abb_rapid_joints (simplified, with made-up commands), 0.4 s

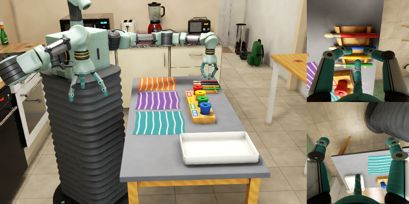R joints 102 56 -73 131 -116 133 120, 342 -248 252, 0 0 -100, 0 100 0, 142, tips 0 -82 147, 71 41 147, -71 41 147. L joints 71 70 -66 54 -135 111 9, 449 662 75, 0 1 -100, 47 88 1, 33, tips 0 25 147, 21 -12 146, -22 -12 146. Torso joints 387. Base. Camera 1314 -1033 739, -56 72 -41, 80 60 -3
T_ROB_R: MoveAbsJ [102.0,56.3,-73.5,131.3,-115.7,132.6,120.3], v10, fine, tool0;
T_ROB_R: g_MoveTo 142.1;
T_ROB_R: Set_thumb [0.0,-81.8,146.7];
T_ROB_R: Set_index [70.7,40.8,146.7];
T_ROB_R: Set_middle [-70.7,40.8,146.7];
T_ROB_L: MoveAbsJ [71.0,69.7,-66.2,54.3,-135.0,110.6,9.3], v10, fine, tool0;
T_ROB_L: g_MoveTo 33.4;
T_ROB_L: Set_thumb [0.0,24.8,146.6];
T_ROB_L: Set_index [21.3,-12.0,146.1];
T_ROB_L: Set_middle [-21.6,-12.3,146.3];
Set_torso [386.9];
Set_base [0.0,0.0,0.0];

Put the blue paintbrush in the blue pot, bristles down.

T_ROB_L: MoveAbsJ [65.5,70.8,-64.4,56.8,-131.7,105.7,12.9], v80, fine, tool0;
T_ROB_L: g_MoveTo 33.8;
T_ROB_L: Set_thumb [0.0,25.2,146.1];
T_ROB_L: Set_index [21.6,-12.1,146.2];
T_ROB_L: Set_middle [-21.8,-12.6,146.4];
Set_base [0.0,-0.1,0.0];
